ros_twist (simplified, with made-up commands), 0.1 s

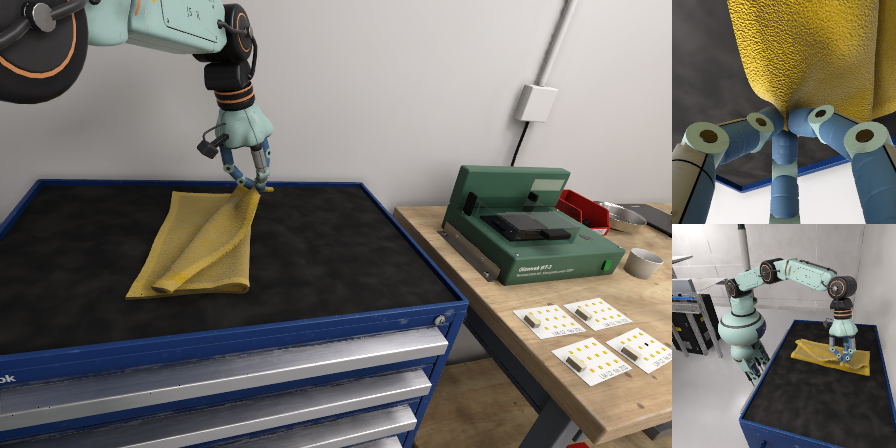R 637 -401 78, 11 -27 -96, 95 30 3, 4, tips 0 -8 148, 8 7 147, -9 6 148. Camera -12 -296 364, 81 -34 -48, -31 -94 15

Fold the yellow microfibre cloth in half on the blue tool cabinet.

twist: {linear: {x: 0.038, y: 0.116, z: 0.077}, angular: {x: -0.30, y: -0.05, z: -0.46}}
gripper: {position: 0.004}
thumb: {thumb_x: 0.000, thumb_y: 0.000, thumb_z: 0.000}
index: {index_x: 0.000, index_y: 0.000, index_z: 0.000}
middle: {middle_x: 0.000, middle_y: 0.000, middle_z: 0.000}
